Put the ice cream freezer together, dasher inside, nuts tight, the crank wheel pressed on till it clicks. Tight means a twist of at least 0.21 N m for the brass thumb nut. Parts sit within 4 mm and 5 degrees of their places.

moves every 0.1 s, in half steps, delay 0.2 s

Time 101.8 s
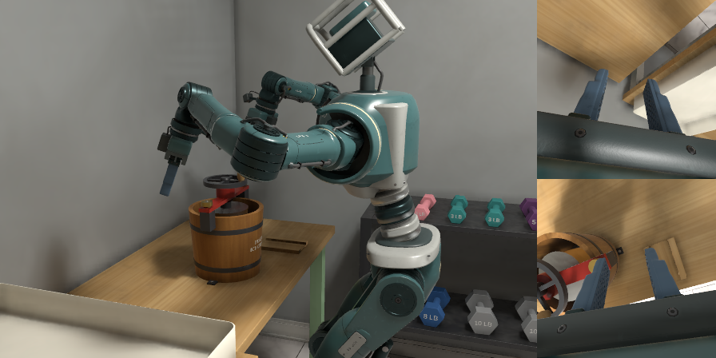C513 R484580680466594506548511587042e549544735 L441580555466594500507502400042e495545491

hold
hold
hold
hold
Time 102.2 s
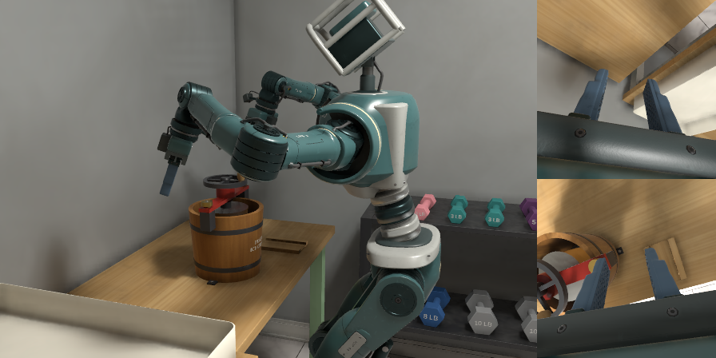C513 R484580680466594506548511587042e549544735 L441580555466594500507502400042e495545491

done
